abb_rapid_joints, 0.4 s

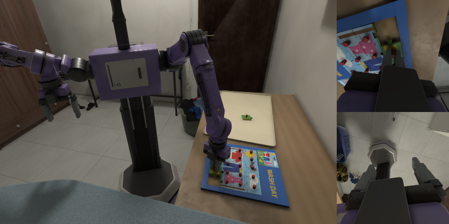R joints 155 63 42 127 86 104 -161, 381 -248 295, 0 0 -100, 0 -100 0, 94. L joints 121 7 -6 88 12 -38 -52, 533 329 38, 0 1 -100, -77 -63 0, 11. Torso joints 751. Base. Camera 1068 89 649, -86 9 -50, 15 99 -7
T_ROB_R: MoveAbsJ [155.3,62.7,41.8,127.4,85.6,103.7,-160.7], vmax, fine, tool0;
T_ROB_R: g_MoveTo 94.0;
T_ROB_L: MoveAbsJ [121.3,7.4,-6.1,88.0,11.7,-38.5,-51.8], vmax, fine, tool0;
T_ROB_L: g_MoveTo 10.9;
Set_torso [750.9];
Set_base [0.0,0.0,0.0];

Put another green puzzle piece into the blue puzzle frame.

T_ROB_L: MoveAbsJ [119.6,7.5,-5.9,87.0,11.5,-37.6,-51.9], vmax, fine, tool0;
T_ROB_L: g_MoveTo 0.0;
Set_base [0.1,-0.1,0.0];
